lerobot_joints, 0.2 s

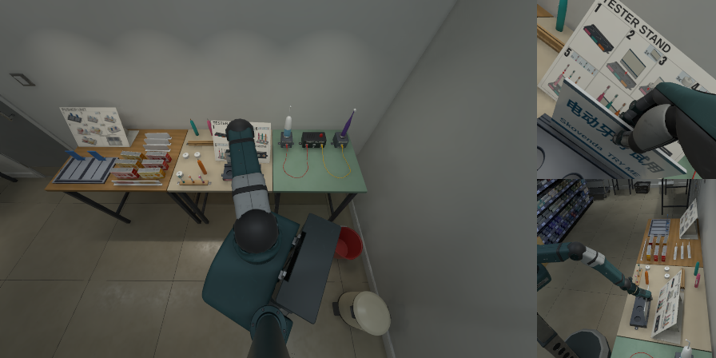R joints 52 81 68 -8 14, 491 -521 168, 14 5 -99, 45 -89 1, 0, tips 15 39 125, 23 55 126, 7 54 125. Torso joints 980. Base. Head -64 57. Camera -29 110 1098, 24 -48 -84, -90 -44 0
{"j1.pos": 52.3, "j2.pos": 81.4, "j3.pos": 68.3, "j4.pos": -8.2, "j5.pos": 13.6, "grip.pos": 0, "thumb_x.pos": 15.3, "thumb_y.pos": 39.0, "thumb_z.pos": 124.5, "index_x.pos": 23.4, "index_y.pos": 54.6, "index_z.pos": 125.6, "middle_x.pos": 7.0, "middle_y.pos": 54.4, "middle_z.pos": 125.1, "t1.pos": 980.1, "forward.pos": 0.0, "left.pos": 0.0, "turn_left.pos": 0.0, "pan.pos": -63.8, "tilt.pos": 57.4}

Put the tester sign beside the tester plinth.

{"j1.pos": 52.6, "j2.pos": 81.8, "j3.pos": 67.9, "j4.pos": -8.4, "j5.pos": 13.4, "grip.pos": 0, "thumb_x.pos": 16.4, "thumb_y.pos": 50.1, "thumb_z.pos": 121.0, "index_x.pos": 22.2, "index_y.pos": 48.7, "index_z.pos": 123.5, "middle_x.pos": 6.3, "middle_y.pos": 49.3, "middle_z.pos": 122.5, "t1.pos": 980.1, "forward.pos": -0.2, "left.pos": 0.0, "turn_left.pos": 0.0, "pan.pos": -63.8, "tilt.pos": 57.4}
